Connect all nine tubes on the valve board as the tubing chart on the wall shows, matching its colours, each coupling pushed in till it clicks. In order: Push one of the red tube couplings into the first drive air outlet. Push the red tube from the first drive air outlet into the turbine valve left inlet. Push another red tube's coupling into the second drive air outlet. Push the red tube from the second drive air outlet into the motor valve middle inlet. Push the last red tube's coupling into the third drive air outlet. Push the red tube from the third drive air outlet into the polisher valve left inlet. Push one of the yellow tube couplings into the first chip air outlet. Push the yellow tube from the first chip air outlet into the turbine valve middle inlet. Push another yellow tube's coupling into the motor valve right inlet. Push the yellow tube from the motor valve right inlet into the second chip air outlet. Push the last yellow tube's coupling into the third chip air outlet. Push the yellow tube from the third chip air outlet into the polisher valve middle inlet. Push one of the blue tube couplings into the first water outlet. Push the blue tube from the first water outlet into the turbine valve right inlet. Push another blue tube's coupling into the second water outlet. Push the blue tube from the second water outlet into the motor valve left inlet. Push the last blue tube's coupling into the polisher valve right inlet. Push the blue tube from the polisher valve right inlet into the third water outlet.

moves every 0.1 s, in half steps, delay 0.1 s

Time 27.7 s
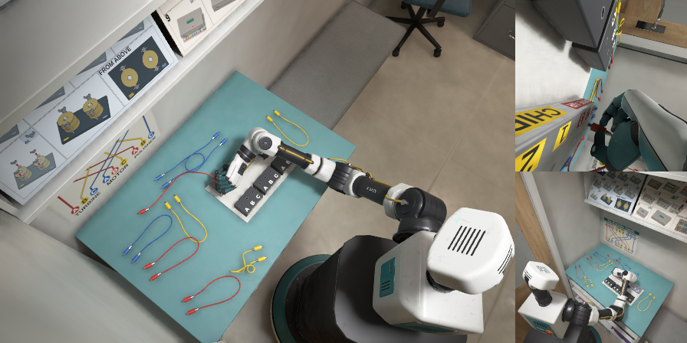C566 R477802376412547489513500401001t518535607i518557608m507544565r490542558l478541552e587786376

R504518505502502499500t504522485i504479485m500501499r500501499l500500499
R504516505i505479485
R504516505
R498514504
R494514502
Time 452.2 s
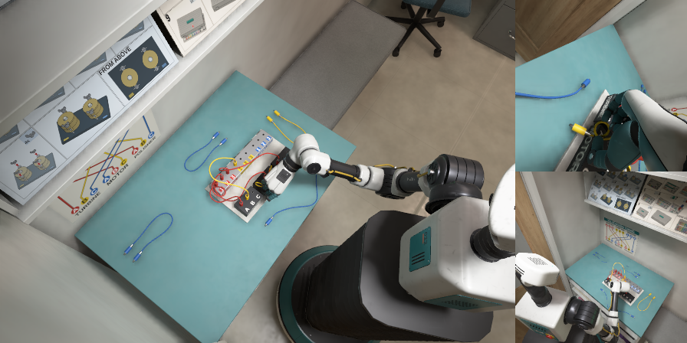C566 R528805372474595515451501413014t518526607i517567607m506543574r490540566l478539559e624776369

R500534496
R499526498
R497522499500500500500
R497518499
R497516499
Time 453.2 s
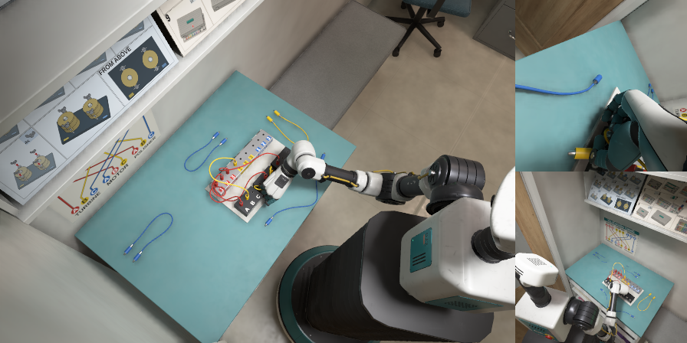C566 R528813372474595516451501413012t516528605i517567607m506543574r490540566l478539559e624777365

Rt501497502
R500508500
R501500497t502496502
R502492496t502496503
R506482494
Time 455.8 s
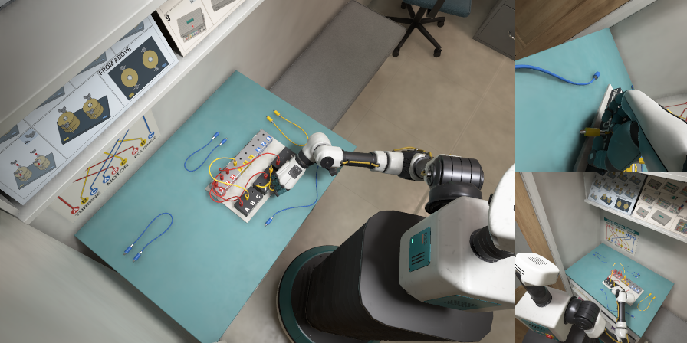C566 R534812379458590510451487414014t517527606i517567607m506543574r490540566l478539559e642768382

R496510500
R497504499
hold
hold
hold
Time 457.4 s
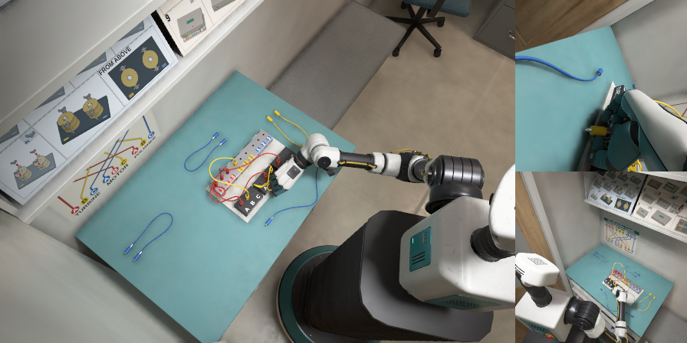C566 R533814380458590510451487414013t517527606i517567607m506543575r490540566l479538560e640769381

hold
Rt499500501
Rr500500499
Rt499502500i500498500
Rt500505500i501495500
hold
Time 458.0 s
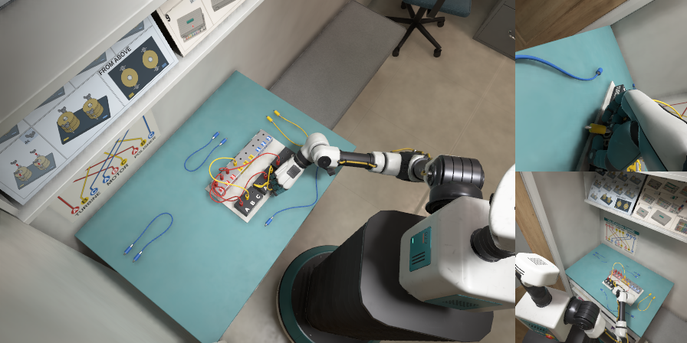C566 R533814380458590511451487414013t518527607i517567607m506543575r490540566l479539560e640769381

Ri501495500
Ri500495500
Rt500501500i500495500
Rt499497500i500495500
Rt500499500i500499500
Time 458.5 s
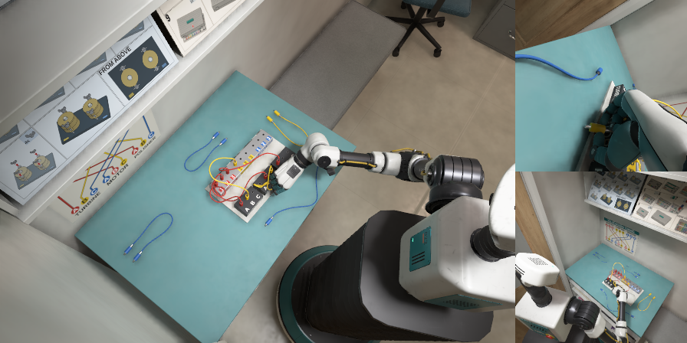C566 R533814380458590511451487414004t518532607i518560608m506543575r490540566l479539560e640769381

Rt500503499i500497499m500500499l500500499
Rt501506498i501496498m500500497r500500497l500500497
Rl501500497
Rt500503499m500500497r500500497
Ri500497499m500500497r500500497l501500498
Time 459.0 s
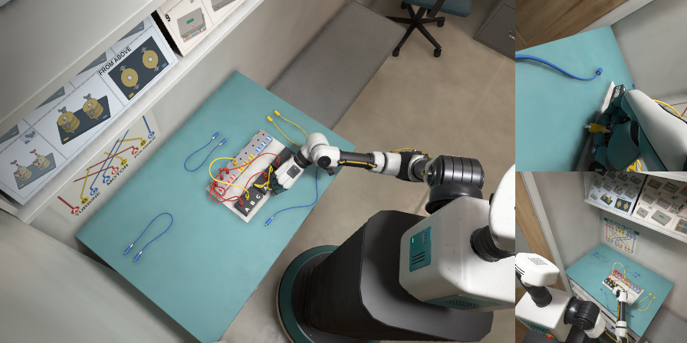C566 R533814380458590510451487414002t518533606i519557608m506543572r490540564l479539558e640769381

Rm500500497l500500498
Rm500500497r500501498l500500498
hold
hold
Rm500501499r500501499l500501499
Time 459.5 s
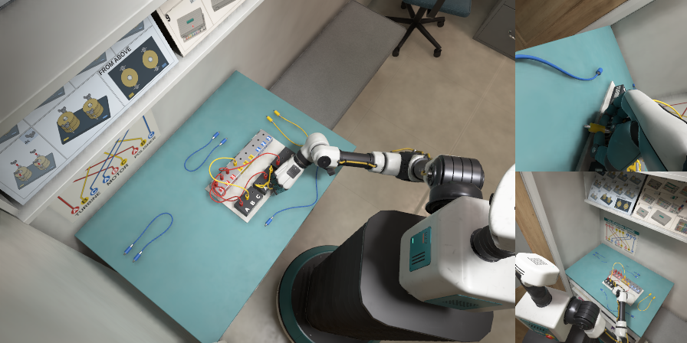C566 R533814380458590511451487414002t518533607i518557608m506544568r490540561l479540555e640769381

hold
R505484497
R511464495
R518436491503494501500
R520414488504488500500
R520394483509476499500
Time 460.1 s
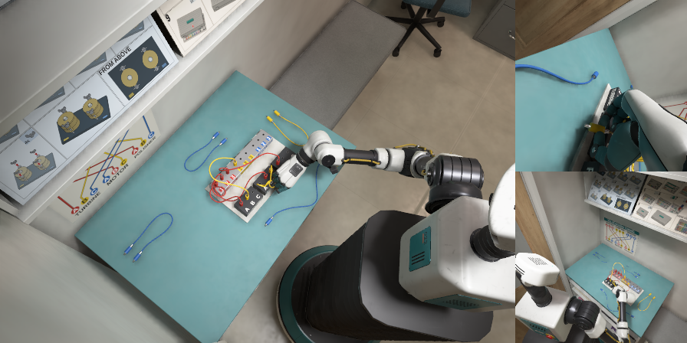C566 R535808380458590511452488413002t518534606i518557608m506544567r490541560l478541554e643766386

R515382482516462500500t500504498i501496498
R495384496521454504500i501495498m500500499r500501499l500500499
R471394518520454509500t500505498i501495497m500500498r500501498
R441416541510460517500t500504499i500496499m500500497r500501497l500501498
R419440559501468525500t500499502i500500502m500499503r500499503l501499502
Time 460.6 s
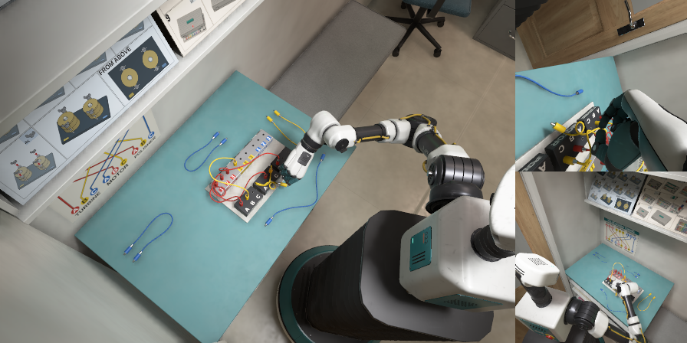C566 R536781379452587509480500402000t518537605i519553606m506544566r490542559l478541553e639749405

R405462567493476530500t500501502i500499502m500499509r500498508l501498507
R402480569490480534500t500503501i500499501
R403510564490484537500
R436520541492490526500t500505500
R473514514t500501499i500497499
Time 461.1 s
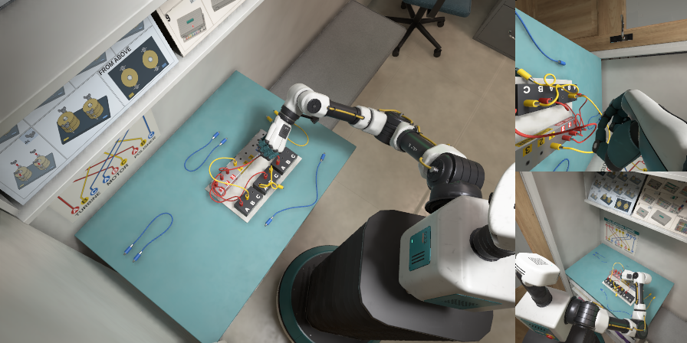C566 R513773395431572493503493400000t518540606i519552608m506543574r490540566l479539560e618751403

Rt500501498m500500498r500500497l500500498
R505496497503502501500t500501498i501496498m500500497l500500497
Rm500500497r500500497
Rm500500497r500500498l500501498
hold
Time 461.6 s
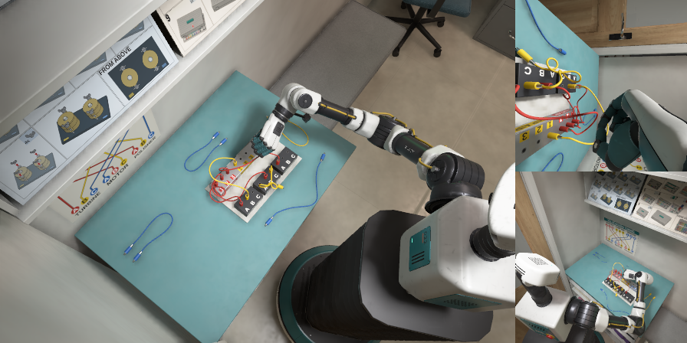C566 R510775397428569492504492400000t517540606i519551608m506543571r490540563l479539557e616752402

R516492488504502491500t501501500i500500499
R543482474509506480500t500495501i499507500m500500502r500500501l501500501
R572482461514510468500t500489500i498514500r500500502l500500502
R591490449515516463500t500488501i498514500r500501503
R598506442515522463500t500491501m500500502r500500502l500500502
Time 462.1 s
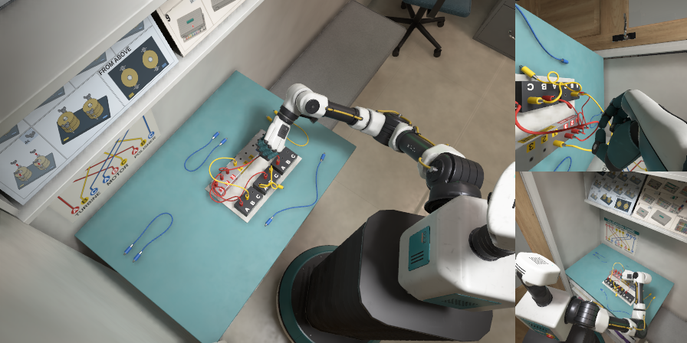C566 R517773393436577498500497400000t517535606i519557608m507543571r490540563l479540557e622750404

R597522441515528463500t500496500m500500503r500500502
R579548445509532469500
R551574450500536481500
R522590459496540493500l500500501
R498590471494540501500
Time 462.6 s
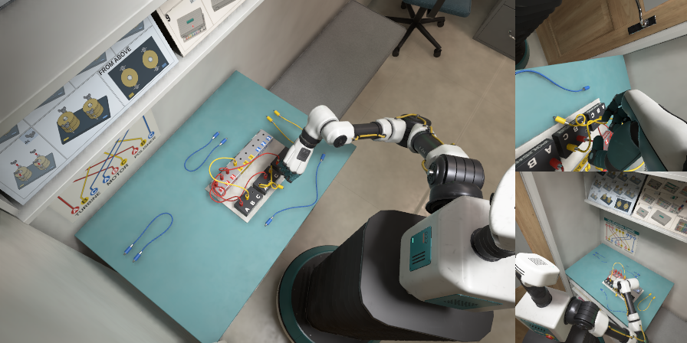C566 R539783381461591518476509403013t518527606i517567608m507543574r490540566l479539559e637753402

R488578480493536504500
R484566486496530505500
R484558493499520503500
R482558501501510502500
R482552509
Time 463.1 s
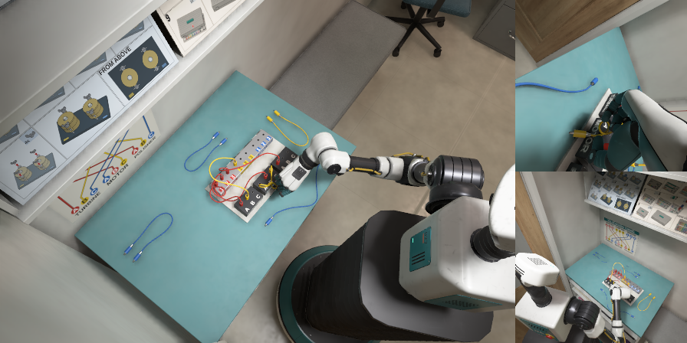C566 R538802377466591524450504413013t518527606i517567608m507543574r490540566l479539560e640772376

R485542509
R486532508
R489524505
R490518503
R494512501
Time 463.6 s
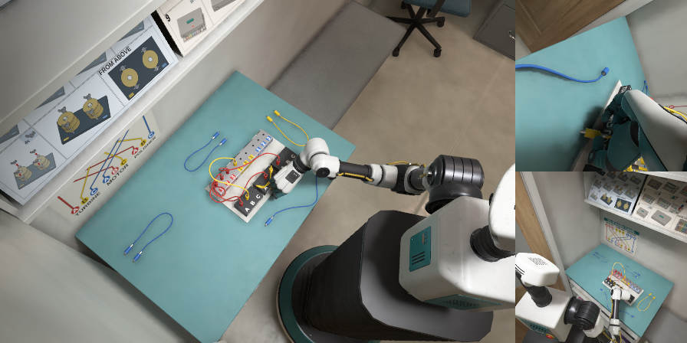C566 R534813379466591524449504414013t518527606i517567608m507543574r490540566l479539560e637774371

R496508500
hold
Rl501499500
Rm499501500
Rr499500501
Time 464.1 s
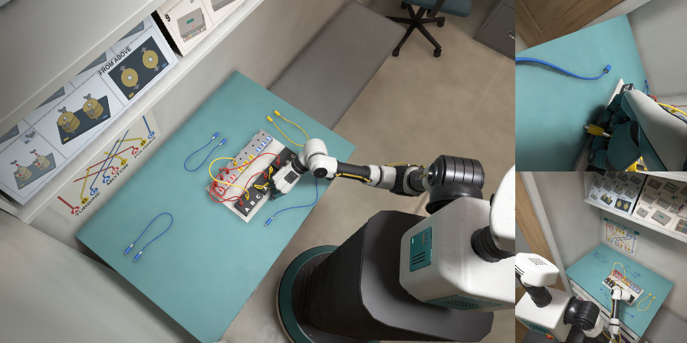C566 R533815379465590525449504414013t517527606i517567608m507543574r490540566l479539560e636775371

hold
hold
R500502500m500500501
R503502501l500500499
hold
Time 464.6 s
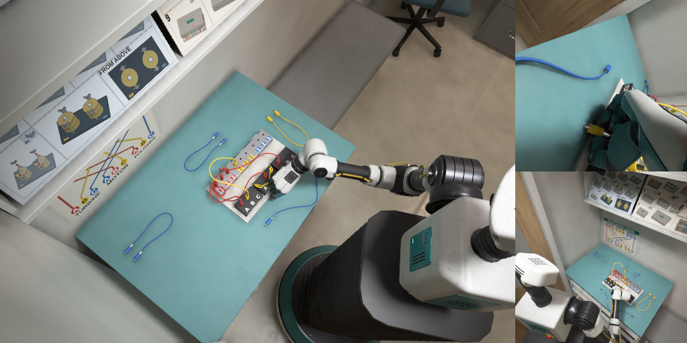C566 R533815379465590525449504414013t517527606i517567608m506544574r490540566l479539560e636775371

hold
Rr500499500l500501500
hold
hold
Rt500505500i500495500r500500499
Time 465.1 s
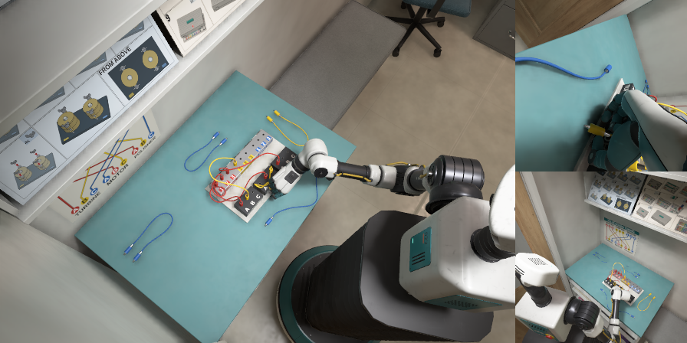C566 R533815379465590525449504414013t517527606i517567608m506544574r490540567l479539559e636775371

hold
Ri501495500
Ri501495500
Ri501495500
Rt500499500i500495500
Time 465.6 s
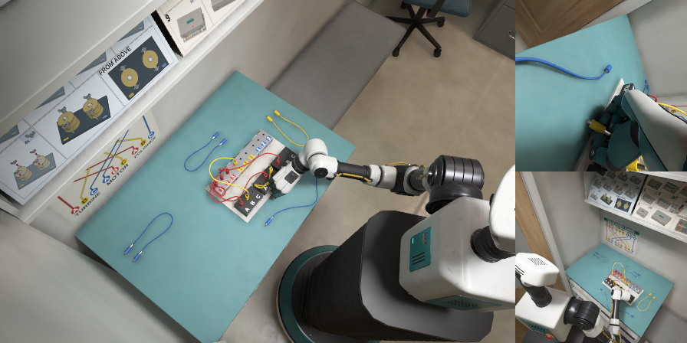C566 R534815379465590525449504414006t518531606i518562608m506544574r490540566l478540559e636775371

Rt500497500i500495500
Ri500495500
Ri501495500
Ri501495499
Rt500502500i500498499
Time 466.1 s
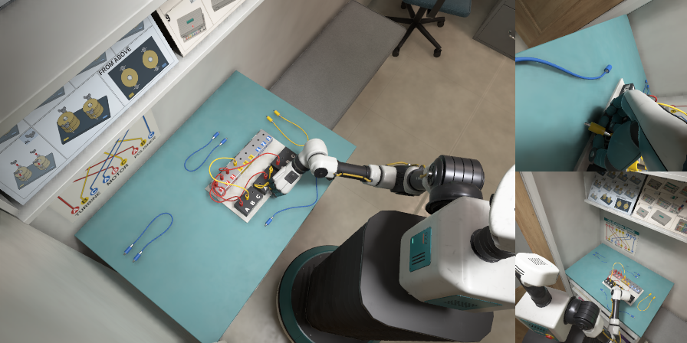C566 R534815379465590525449504414005t517529606i519555609m506544574r490540566l478540559e636775371

Rt501507497i501494496m500500498r500500498l500500499
Rt501512496i502491494m500500497r500500497l501500497
Rt501513494i502488492
Ri502487492m500500497r500500497
Rt501511494m500500497r500500497l501500498
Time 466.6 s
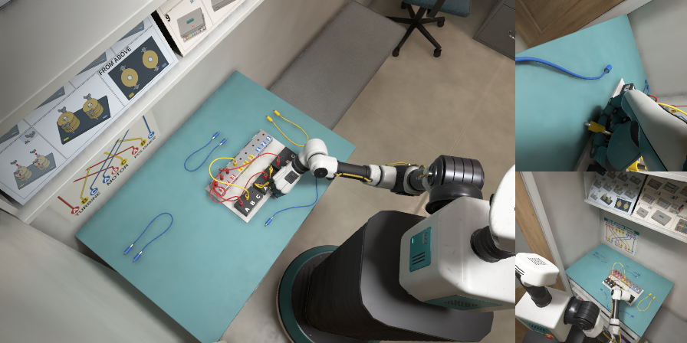C566 R534815379465590525449504414001t518533606i521554608m506544572r490540564l479540557e636775371

Rt501511494i501486492m500500497l500500498
Rm500500497r500500497l500500498
hold
Rt501511494m500500497r500501497l500501498
R499494498
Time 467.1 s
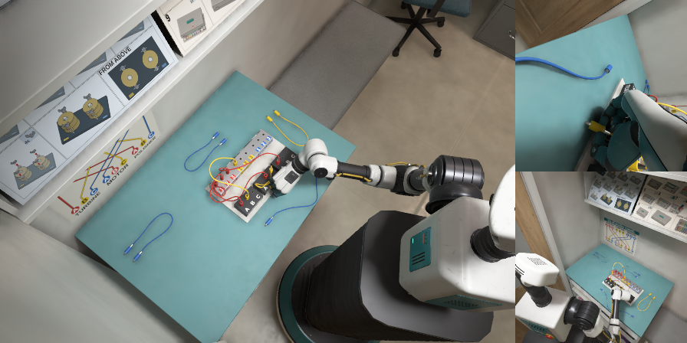C566 R534815379465590525449504414001t518533606i519555609m506544568r490540560l479540554e636775371

R504480495i503485491m500500497r500501497l500501498
R509462492
R514444489499498503500m500500497r500501498l500501498
R515432493499494505500
R510424505499486514500
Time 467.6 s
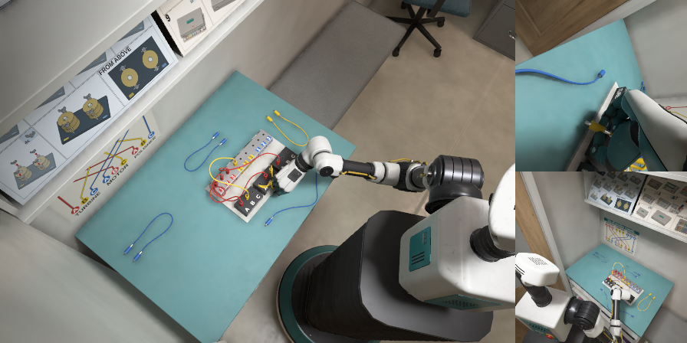C566 R536807378464590524450503414001t518533607i519555609m506544563r490541557l478541551e639773374

R503422517501478521500m500501500r500501499
R496428524501472525500
R486438527501470528500
R473454533500470531500
R465466535499472529500
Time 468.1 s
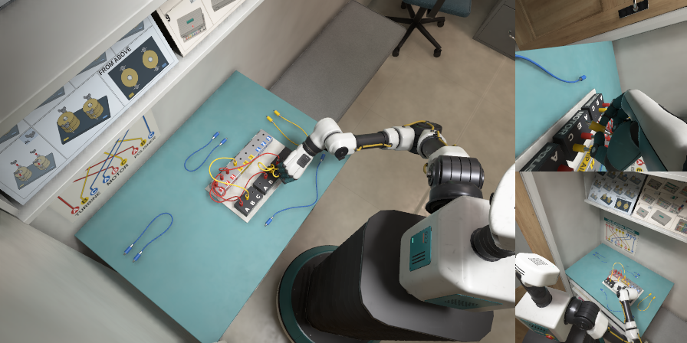C566 R535790384444581515469496405001t518533607i519555609m506545563r490542556l478542551e646754399

R464472534501474525500
R472478524501480521500
R485486509
R494494501
hold
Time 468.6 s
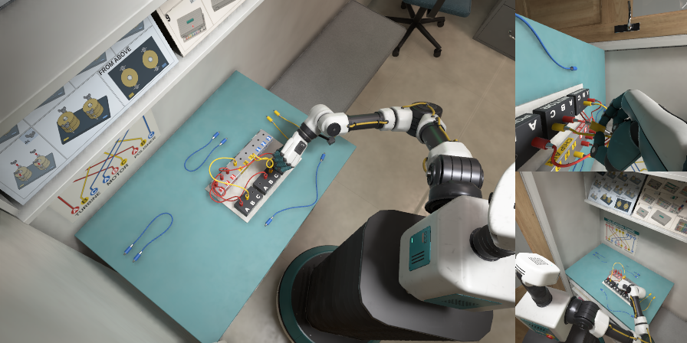C566 R528785390429570505485493401001t518533607i519555609m506545563r490542556l478542551e642742409

hold
hold
hold
R499500517500492507500
R496502540500482516500
R495500561503474524500
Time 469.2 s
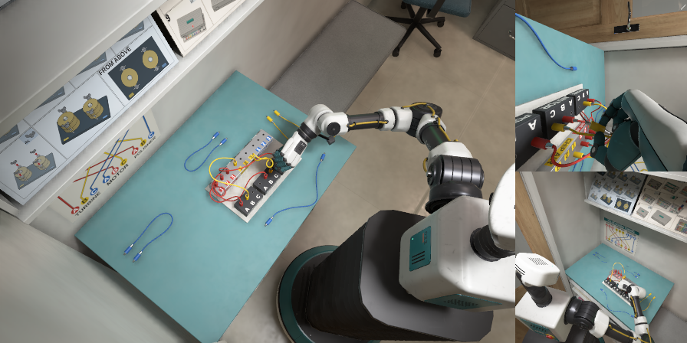C566 R528785390428569504487492401001t518533607i519555609m506545563r490542556l478542551e642742410

R488500566502472527500
R468498548500478523500
R444500520499484517500
R431502502502488511500
R429504499502492508500
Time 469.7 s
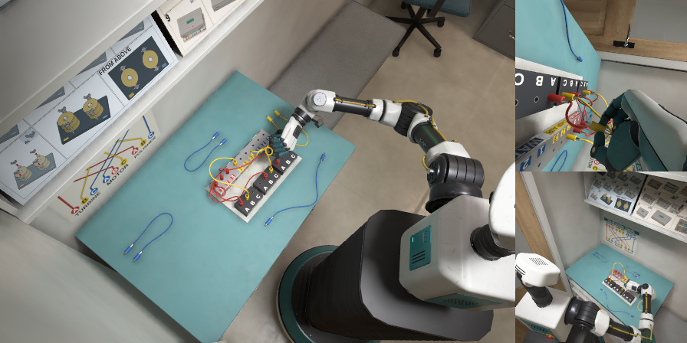C566 R522785403417554489508492401001t518534606i519555609m506545563r490542556l478542551e632745408

R431510498
R432516497
R436520495500500500500
R445522494
R456522494
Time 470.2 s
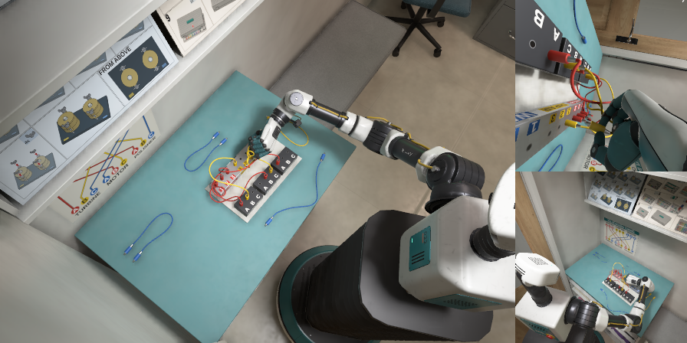C566 R504789402415551486512493401001t518534606i519555609m506545563r490542556l478542551e610755398

R468520494
R482512494
hold
hold
hold
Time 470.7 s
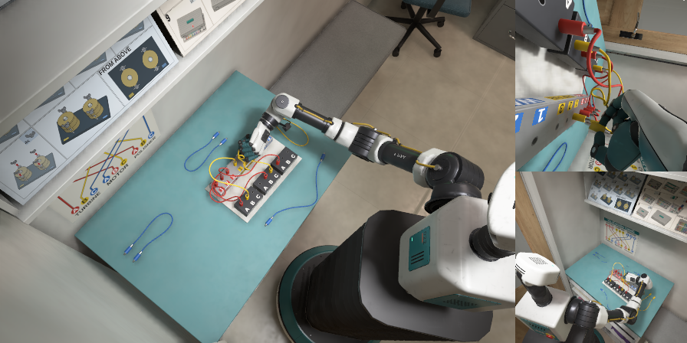C566 R497793401415551486512493401001t518534606i518555609m506545563r490542556l478542551e600756393

hold
hold
R503494498
hold
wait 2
R492508495496502509500
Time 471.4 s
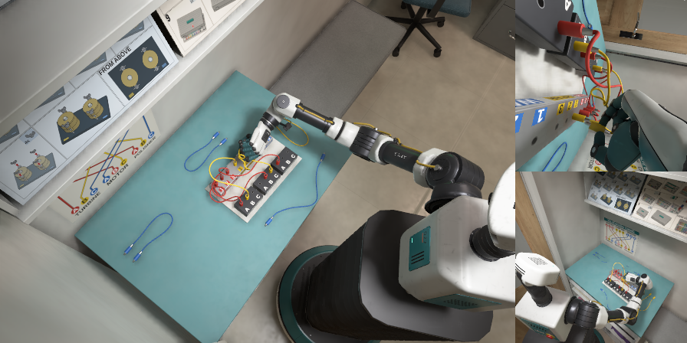C566 R497793401415551486512493401001t518534606i518555609m506545563r490542556l478542551e601756393

R485520495493502516500
R484526493495502515500
R488522496497500507500
R494516494
R498510497500500500500
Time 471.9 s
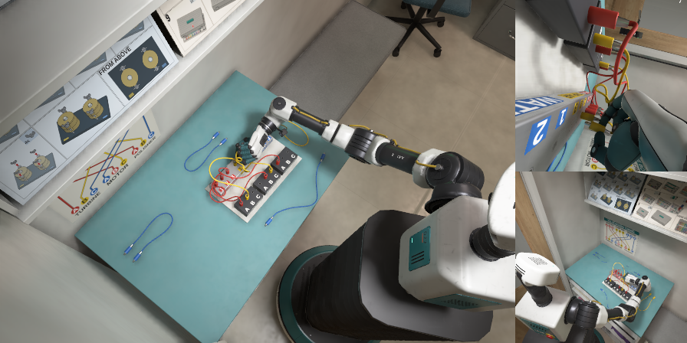C566 R494798401411544485512490401001t518534606i518555609m506545563r490542556l478542551e597756391

hold
hold
hold
R503498498
R504498500
R504500500
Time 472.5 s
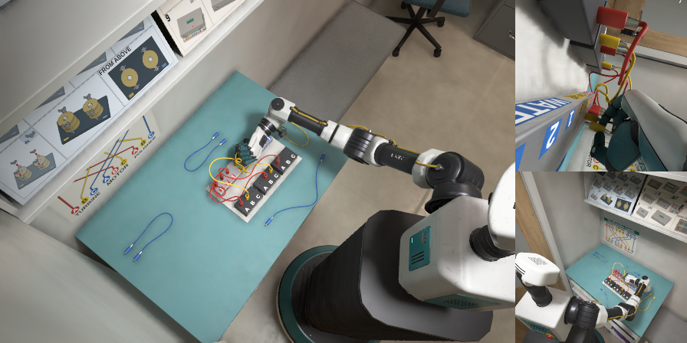C566 R494800401411544485512490401001t518534606i518555609m506545563r490542556l478542551e596755391

R503500498
R502502496
R502502496
R503502498
R506498499
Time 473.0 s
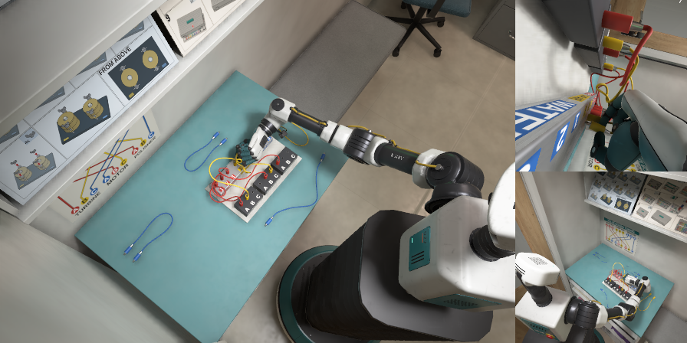C566 R495801401411544485512490401001t518534606i518555609m506545563r490542556l478542551e596755391

R509498499
R511498498
R511500498
R510500497
R508500498
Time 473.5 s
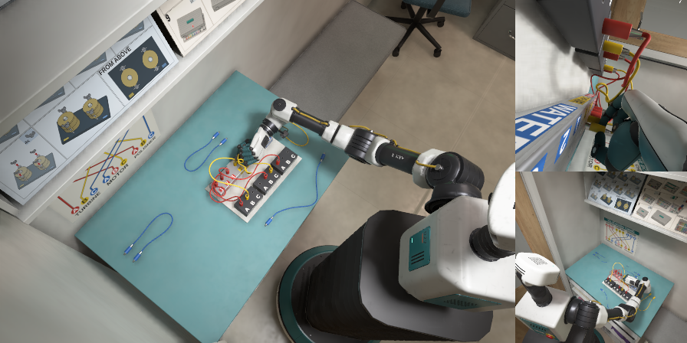C566 R496801401411544485512490401001t517534606i518555610m506545563r490542556l478542551e597756391

hold
hold
hold
Rt503518490i505479485r500500501
R506500499t504524484i506474478
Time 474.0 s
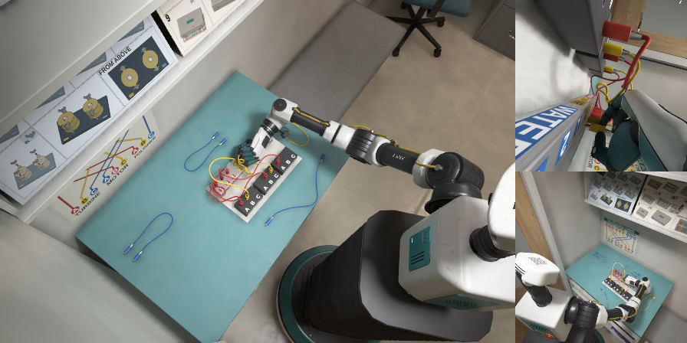C566 R496801401411544485512490401001t517534606i518555610m506545563r490542556l478542551e598756391

Rt505525483i507474477r500501500
R507504500t505525483i507474477
R505508501
R505512501
R504516502
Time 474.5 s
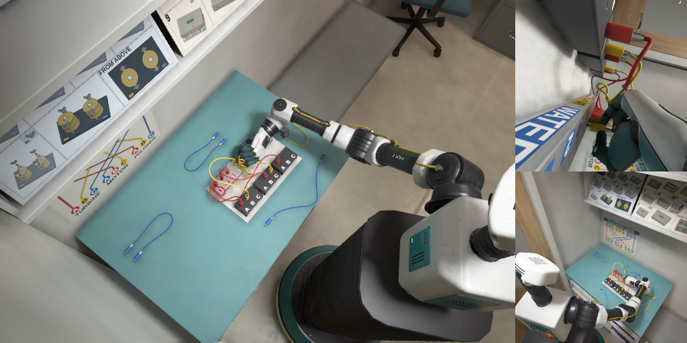C566 R497802401411543485512490401000t516536605i518555610m506545563r490543556l478542551e598756391

R505520504
R507522503
R508522505
R508522505t506522487i507472477
hold
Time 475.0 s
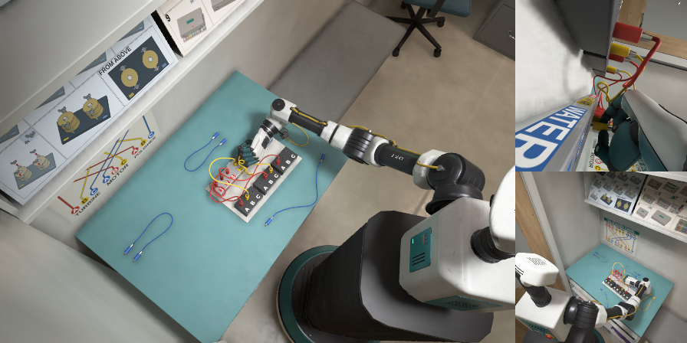C566 R496803402411543485512490401000t514538603i518556610m506545563r490543556l478542551e595755391

R505518501
R504516500
hold
Rt506518490i507472476
R511510498
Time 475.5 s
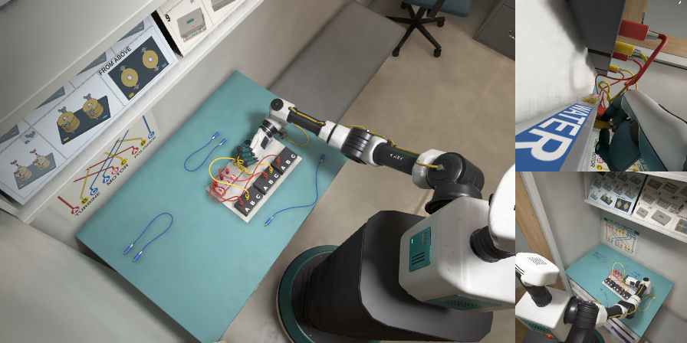C566 R496804402411543485512490401000t514540601i518556610m506546563r490543556l478542551e593754390

hold
Rt506519490i507473475
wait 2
R512504497t506516492i506476478l500500501
R512496497t504505499i503489489m500498504r499499502
Rt503493504i500506496m500498508r499499505l501498504
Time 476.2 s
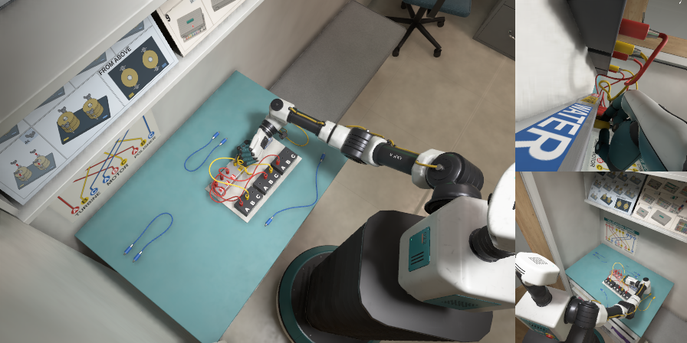C566 R495804402411543485512490401000t515540602i518554611m506546562r490543556l478542551e594754390

R511496498t502489505i499512497m500498510r500498505l501497507
Rt502487505i499512496m500500507r500499505l501498506
R509490499i499509498m500500504r500499504
R522480501t500497500i499506498m500500504l500500502
R545466505i500503499m500500503r500500502
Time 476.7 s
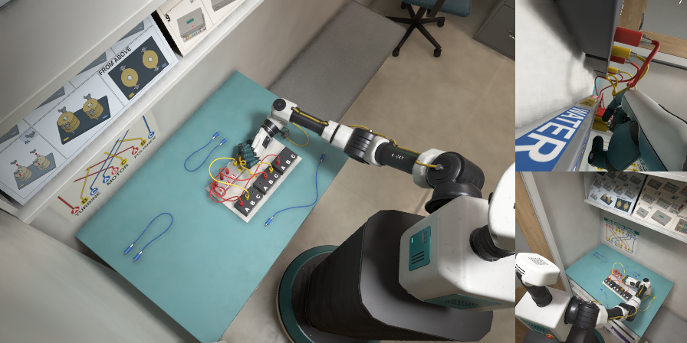C566 R497804402411544485512490401015t517526608i517569607m506543572r490541564l479539558e596755391

R576452510r500500502
R600440514500498500500i500500501
R615440512500494488500r500499501
R622448512499488475500i500499502
R622468512499484456500i500499501
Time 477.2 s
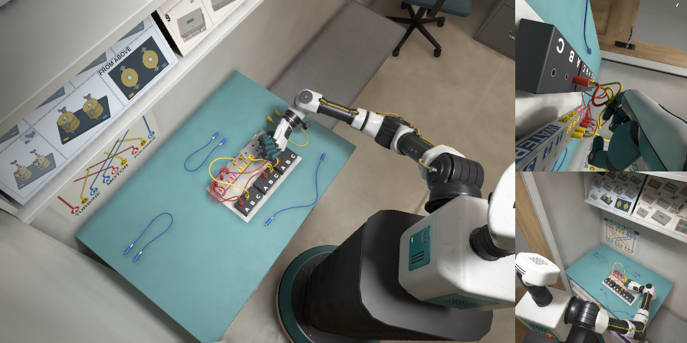C566 R519792406414549484513490401015t517527606i517570607m506543575r490541566l478539559e622753402

R622484515500482442500i500498501
R614494517502486433500i500498500
R606496524506494429500i500498500
R596500531510504428500
R584502533514512431500
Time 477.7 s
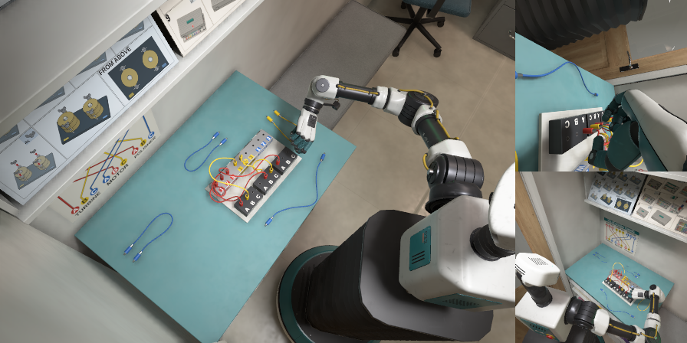C566 R549791410451585478515484403014t517527606i517568608m506543575r490540566l478539559e635735414

R565506538517524436500
R548512541520532441500
R530516542523542449500
R514520543523550458500
R500522542523556465500
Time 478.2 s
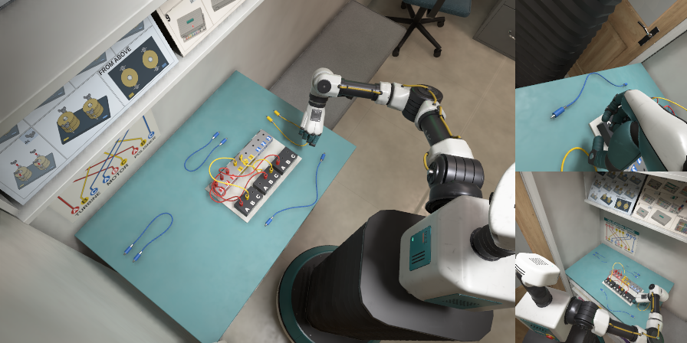C566 R564795421496600499484498401013t517527606i517567608m506543575r490540566l478539559e637731416

R487522541523560472500
R479522539523564477500
R471522537522566482500
R464520534519566486500
R458516530517566490500
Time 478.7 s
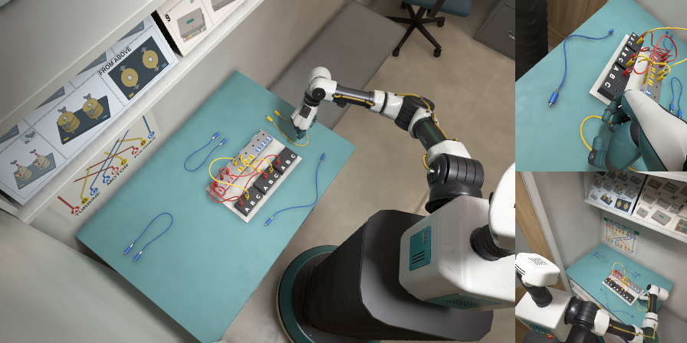C566 R561801432522597511438523425013t517527606i517567608m506543575r490540566l478539559e634739412

R454514528515568493500
R453510526513570494500
R451504523511570495500
R451500520510570497500
R453496519508570498500
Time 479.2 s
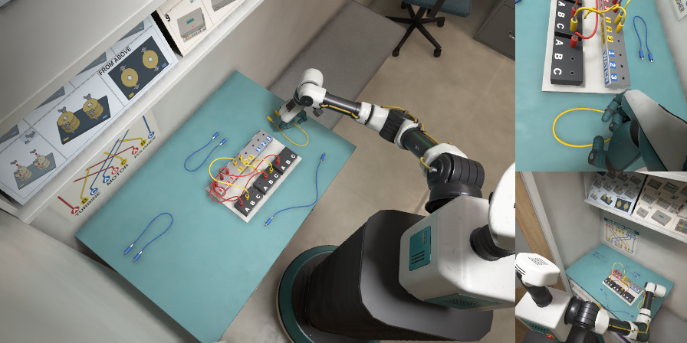C566 R550804439534594504409534475013t517527606i517567608m506543575r490540566l478539559e624749406

R457492517508570498500
R459488518508570498500
R465484516506570499500
R470482516506570499500
R477482516506570499500
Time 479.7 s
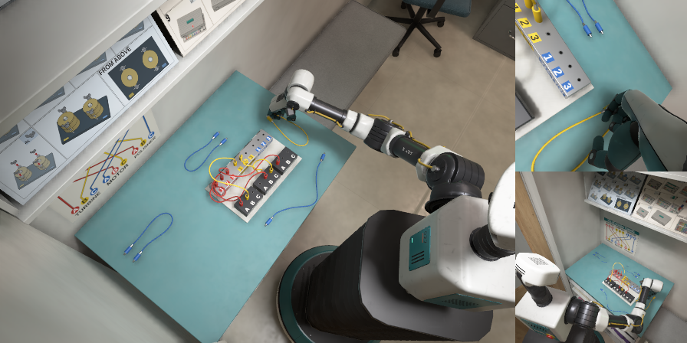C566 R540802444534593488412536532013t517527606i517567608m506543575r490540566l478539559e613754400

R482484513508570498500
R487486513509570499500
R487490510513570502500
R489494509514570503500
R491496505516568507500
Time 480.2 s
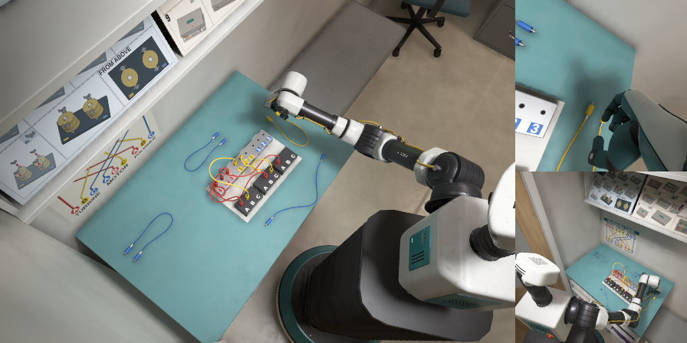C566 R535800447523595477448532579013t517527606i517567608m506543575r490540566l478539559e605756395

R492498502517568508500
R493502500519566512500
R492504498520566514500
R492506495519564516500
R493506493519560516500
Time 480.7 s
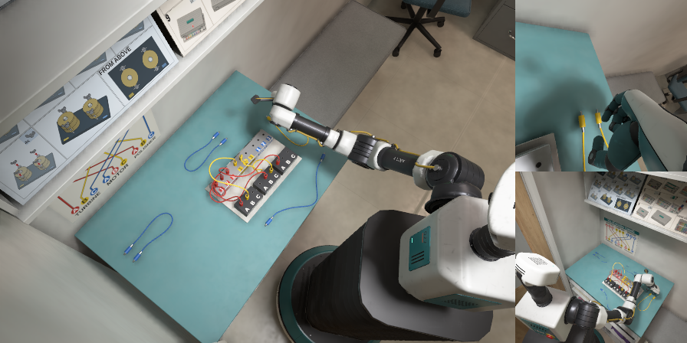C566 R532801448502599484499516599013t517527606i517567608m506543575r490540566l478539559e600760388

R496504493514540512500
hold
hold
hold
R501500495507524507500
